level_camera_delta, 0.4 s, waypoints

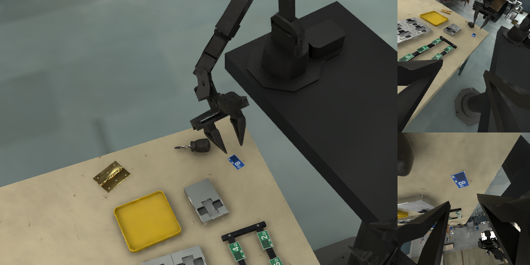R 39 1236 923, 35 74 -58, 85 1 53, 44. L 292 1122 594, -60 53 60, 69 -2 72, 66. Camera 1291, -3 79 62, 100 4 0

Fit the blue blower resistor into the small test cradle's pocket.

R507540491501500499500 L500500500
